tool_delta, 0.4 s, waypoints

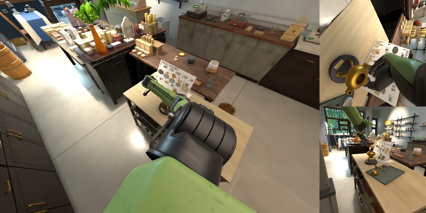R 27 648 608, 73 68 -6, -28 38 88, 20, tips 15 29 125, 24 64 126, 6 64 125, -10 40 66. Base. Head -58 54. Camera 872, 0 81 59, 100 0 0

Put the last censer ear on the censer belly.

R499402602517509556501t500500500i500500500m500500500r500500499 B500500500 E501500
